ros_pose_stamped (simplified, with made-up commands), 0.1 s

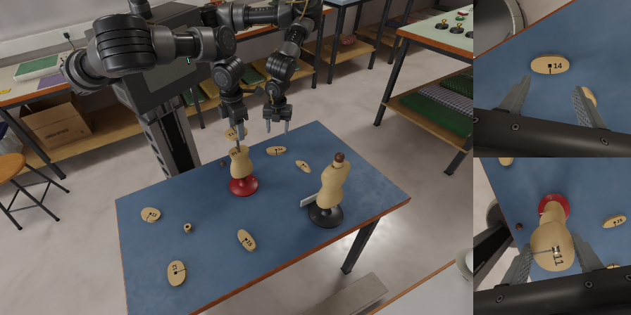R 446 4 282, -1 0 -100, 94 -34 -1, 58. L 430 240 123, 0 0 -100, 87 49 0, 62. Base. Camera 947 -413 809, -55 44 -71, 70 70 -11
right_pose: {position: {x: 0.4456, y: 0.0042, z: 0.2819}, orientation: {x: -0.820, y: -0.573, z: 0.002, w: 0.003}}
right_gripper: {position: 0.0578}
left_pose: {position: {x: 0.4295, y: 0.2397, z: 0.1228}, orientation: {x: -0.503, y: -0.864, z: 0.001, w: 0.000}}
left_gripper: {position: 0.0625}
base: {forward: 0.0000, left: 0.0000, turn_left: 0.000}

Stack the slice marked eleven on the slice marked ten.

right_pose: {position: {x: 0.4454, y: 0.0033, z: 0.2677}, orientation: {x: -0.820, y: -0.570, z: -0.044, w: 0.033}}
right_gripper: {position: 0.0539}
left_pose: {position: {x: 0.4296, y: 0.2395, z: 0.1228}, orientation: {x: -0.503, y: -0.864, z: 0.001, w: 0.001}}
